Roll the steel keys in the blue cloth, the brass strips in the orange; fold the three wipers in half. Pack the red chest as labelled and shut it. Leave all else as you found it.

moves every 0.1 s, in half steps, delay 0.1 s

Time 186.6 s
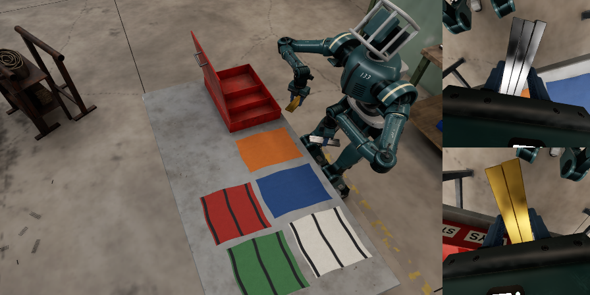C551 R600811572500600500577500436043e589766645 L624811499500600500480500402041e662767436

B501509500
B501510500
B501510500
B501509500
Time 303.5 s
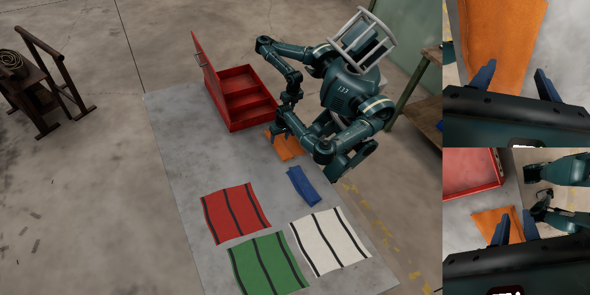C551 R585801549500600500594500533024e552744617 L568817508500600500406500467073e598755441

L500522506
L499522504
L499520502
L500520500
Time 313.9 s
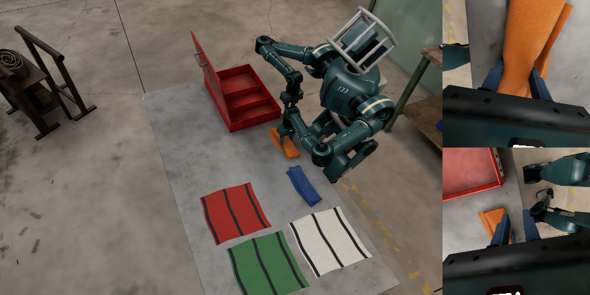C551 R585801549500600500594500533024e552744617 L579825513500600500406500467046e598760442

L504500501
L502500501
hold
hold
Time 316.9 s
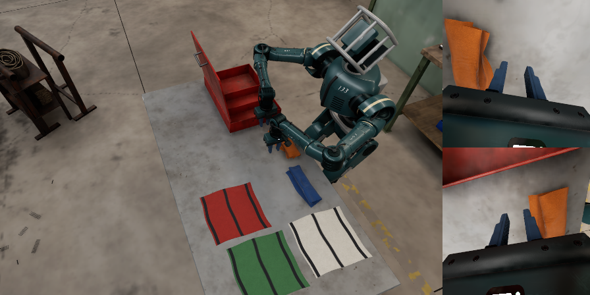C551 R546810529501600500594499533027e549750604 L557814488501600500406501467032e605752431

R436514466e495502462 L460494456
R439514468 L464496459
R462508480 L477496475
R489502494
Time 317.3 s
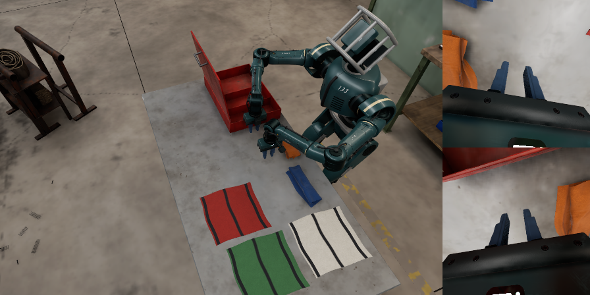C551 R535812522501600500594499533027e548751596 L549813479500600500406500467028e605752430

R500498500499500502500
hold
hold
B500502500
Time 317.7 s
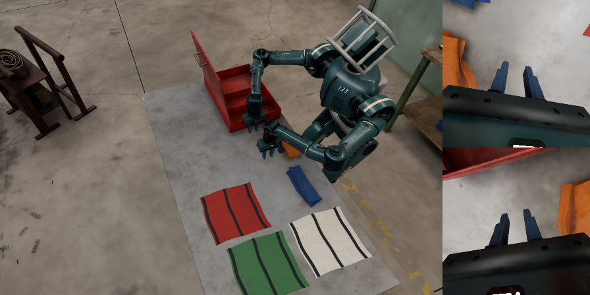C551 R535812522500600500594500533027e548751596 L549813480500600500406500467028e605752430

B501506500
B502511500
B502515500
B502519500
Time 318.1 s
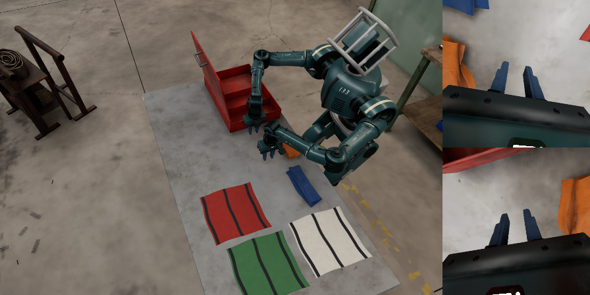C551 R535812518500600500594500533027e548750592 L550813475500600500406500467028e606751426

B503522500
B503525500
B503528500
B504531500
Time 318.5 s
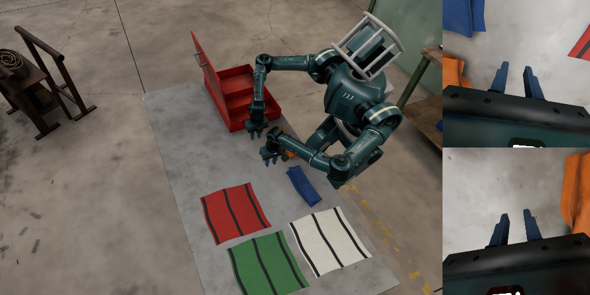C551 R538812506500600500594500533027e551750581 L553813463500600500406500467028e609751415

B505534500
B505535500
B504536500
B504537500
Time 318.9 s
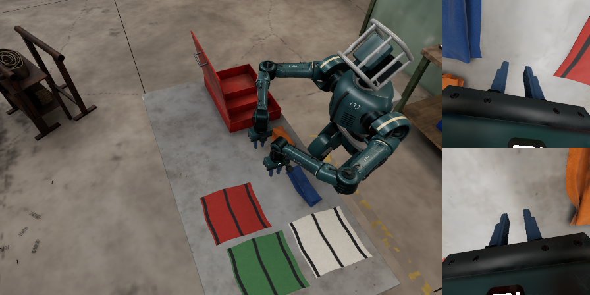C551 R541812492500600500594500533027e554750566 L556813449500600500406500467028e612752400

B505537500
B505537500
B505536500
B505535500
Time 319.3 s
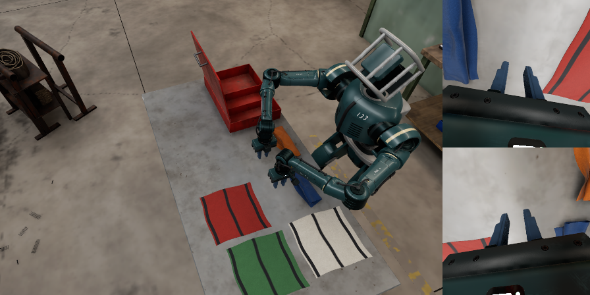C551 R545812476500600500594500533027e558750550 L559813433500600500406500467028e615752384

B504534500
B504532500
B504529500
L500500500 B503525500
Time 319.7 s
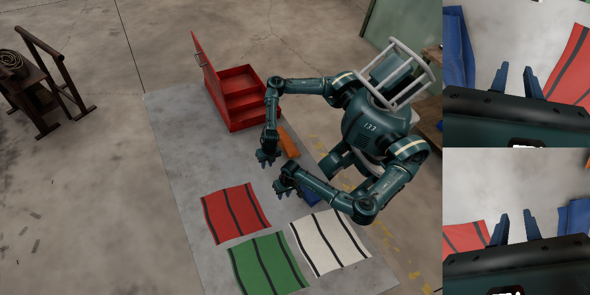C551 R548812460500600500594500533027e560750536 L563813418500600500406500467028e618752370

B503522500
B502519500
B502515500
B501511500
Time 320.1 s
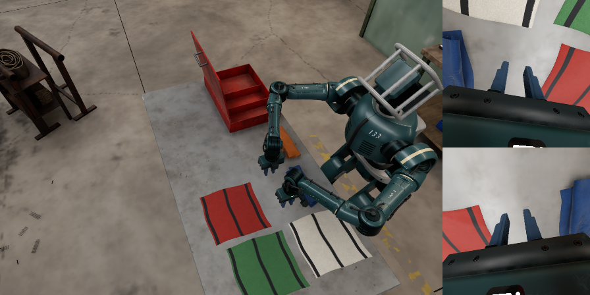C551 R549812453500600500594500533027e562750528 L564813411500600500406500467028e620752361

B501507500
hold
hold
hold
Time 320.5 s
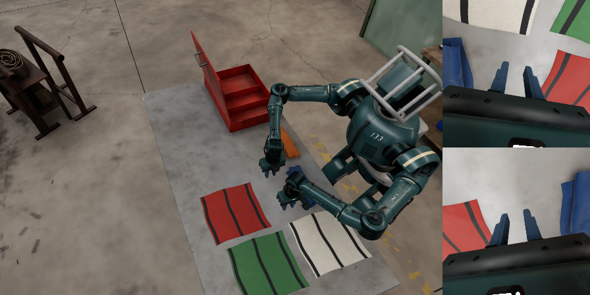C551 R550812452500600500594500533027e563750526 L564813409500600500406500467028e621752360

R460510486 L460508486
R421518472 L423516472
R415524472 L415522472
R426522476 L426520476
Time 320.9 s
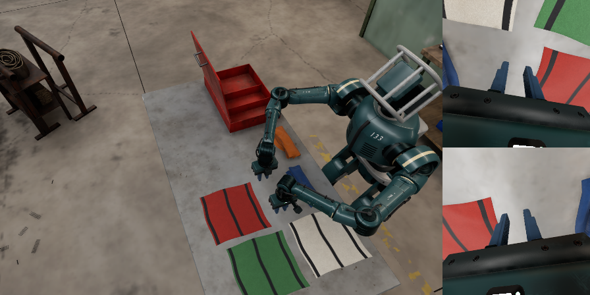C551 R535816447501600500594499533027e563753518 L550816404500600500406500467028e615754366

R442518479 L443518482
R455520484 L455518484
R468520489 L468518489
R477518492 L477518492
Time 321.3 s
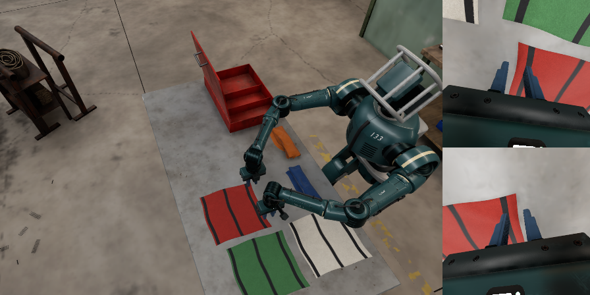C551 R526820444501600500594499533027e564756509 L541819401500600500406500467028e611757374

R485518495 L485518495
R491518497 L490516499
R494510498 L494510500
hold
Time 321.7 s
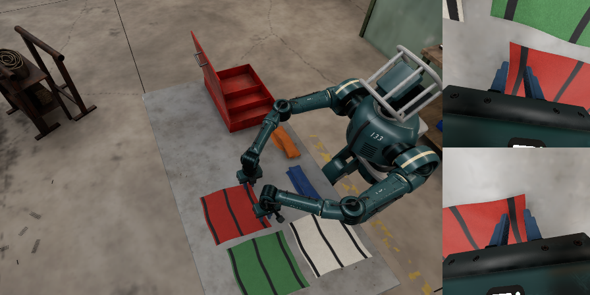C551 R524823443500600500594500533027e564758506 L539823400500600500406500467028e609759377

hold
hold
R500506500 L499506497
R502512501 L497512497
R502516501 L496514499
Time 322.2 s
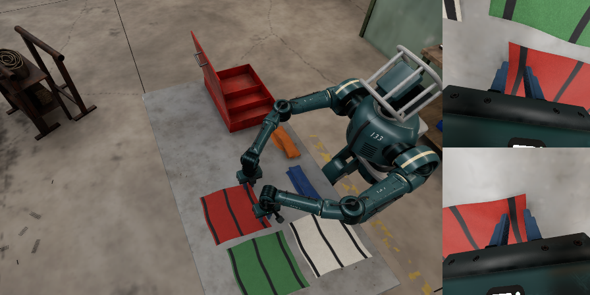C551 R524824443500600500594500533027e564759506 L539824400500600500406500467028e609759377

R501514503 L497512501
R502510501 L500510500
R500508500e499498496 L500508500
L500506500
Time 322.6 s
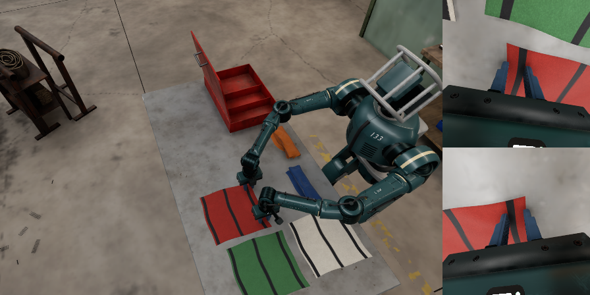C551 R524827443500600500594500533027e564760506 L538826400500600500406500467028e609760378

R500504500 L500506500
hold
hold
R500504500500500500496 L500504500500500500494
hold
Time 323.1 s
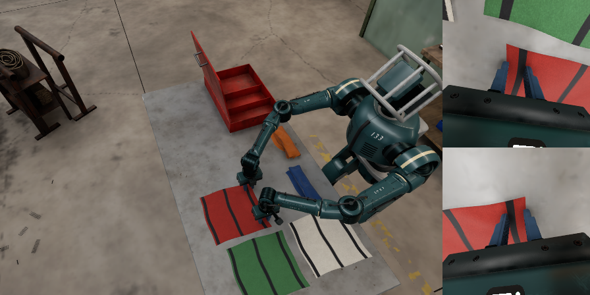C551 R524827443500600500594500533023e564759506 L538827400500600500406500467028e609761378

L498504499
hold
R500504500500500500496 L500504500500500500497
hold
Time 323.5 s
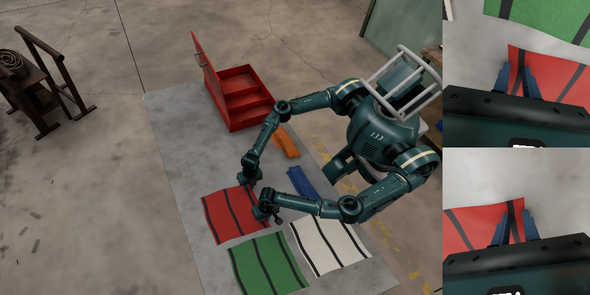C551 R524827443500600500594500533019e564759506 L538827400500600500406500467020e609761378

hold
R498504499
R498504499501500498495 L498504499501500498495
hold
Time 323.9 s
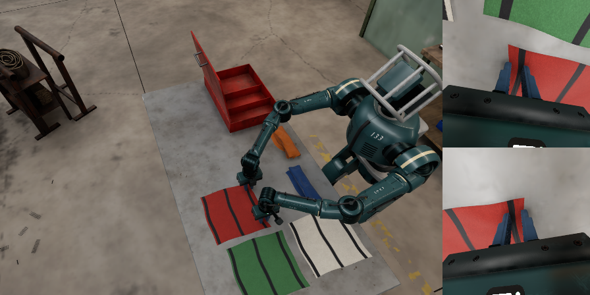C551 R524827443500600500594500533014e565759505 L538827400500600500406500467015e609761379

hold
hold
R499506502500500500496 L500504500500500500496
hold
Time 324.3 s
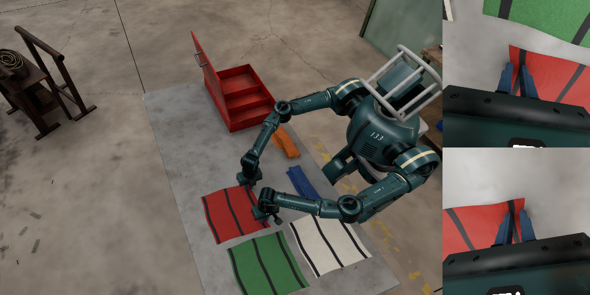C551 R524827443500600499594500533011e565759505 L538827400500600500406500467011e609761379

hold
hold
R500504500502500501497 L501504498500500500497
hold
R498506499500500500503 L498504499500500500503
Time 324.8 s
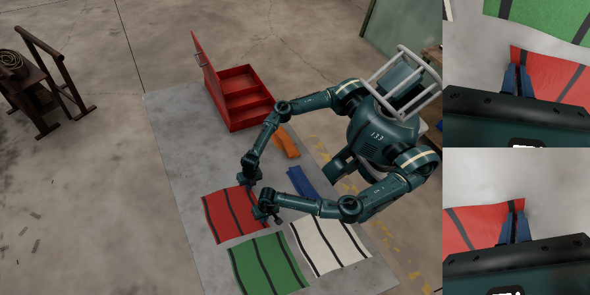C551 R524827443500600500594500533006e565759505 L538827400500600500406500467006e609761379

hold
R499504502500500500497 L500504500500498500497
L500504500500498500497
hold
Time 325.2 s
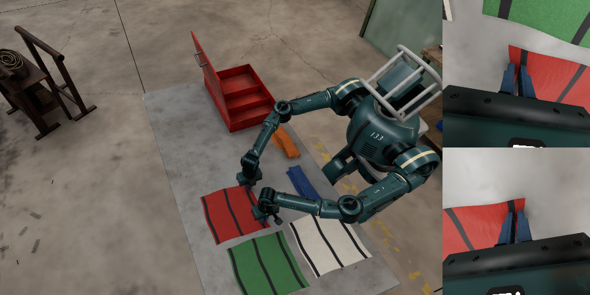C551 R524827443500600500594501533001e565759505 L538827400500600500406500466009e609761379

R500506500501500498506
L500504500500500500504
hold
hold
R500506500500500500495 L500504500501500498497
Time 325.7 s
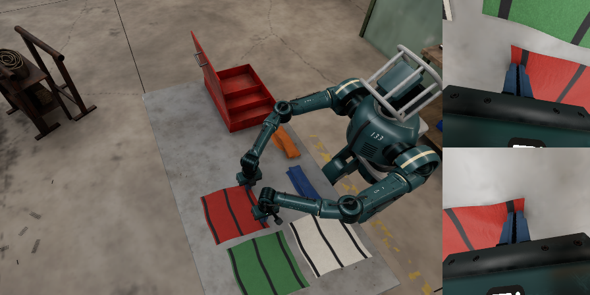C551 R524827443500600500594500533004e565759505 L538827400499600500406499467003e609761379

hold
hold
hold
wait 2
R501500503 L500500500
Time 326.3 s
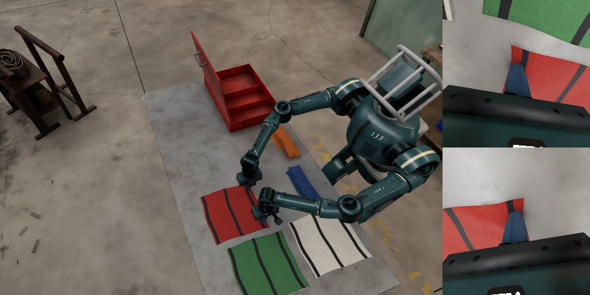C551 R524826442500600500594500534000e565759505 L538827400500600500406500467000e609761379

R501496503 L502494501
R504490501 L504488501
R506484502 L506484502e504482489
R506482502 L508484501e505480487
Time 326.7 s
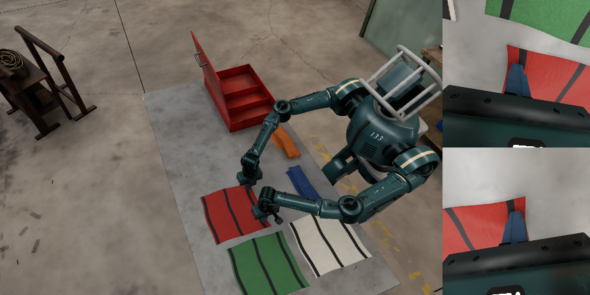C551 R525824443500600500594500533000e564759506 L539824400500600500406500467000e609759378

R508482503 L508482503e506490489
R509480503 L511480504e504492489
R515480505 L515480505
R519478507 L519478507
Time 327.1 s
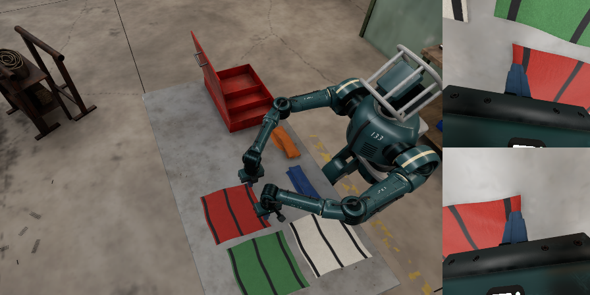C551 R527820444500600500594500533000e564756509 L541820401500600500406500466000e610756375

R523476508 L523476508
R526474509 L527474508
R526474509 L526474509
R517484506 L517484506
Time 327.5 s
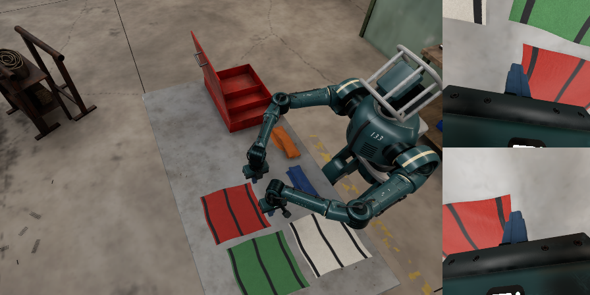C551 R532815446500600500594500533000e563753515 L546815403500600500406500467000e613753369

hold
hold
hold
R487510493500500500513 L489510496500500500513
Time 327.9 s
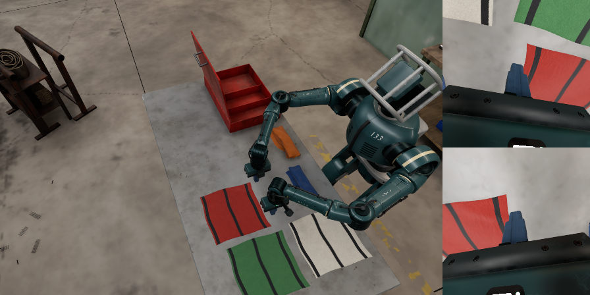C551 R533814446500600500594500533000e563753515 L547814403500600500406500467000e613753369

R474520491500500500527 L476520491500500500527
R470524489 L472524490
R474522491500500500531 L475520493500500500530
R477518492 L481518493
